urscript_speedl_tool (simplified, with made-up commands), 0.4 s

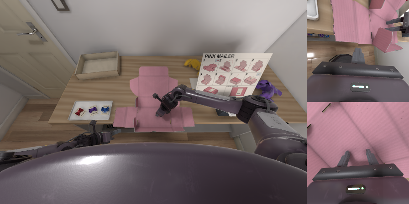R 43 693 320, -23 96 15, 55 0 84, 52. L -219 681 180, 58 67 46, 80 -57 -17, 0. Base. Head 0 60. Camera 1553, 0 87 50, 100 0 0

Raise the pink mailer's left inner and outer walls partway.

right: speedl(in_tool([0.000, 0.000, 0.000, 0.00, 0.00, 0.00]), a=5)
right: rq_move(134)
left: speedl(in_tool([-0.009, -0.118, 0.122, -0.02, 0.08, -0.02]), a=5)
left: rq_move(254)
set_base([0.000, 0.000, 0.000])
set_head([0.00, 0.00])
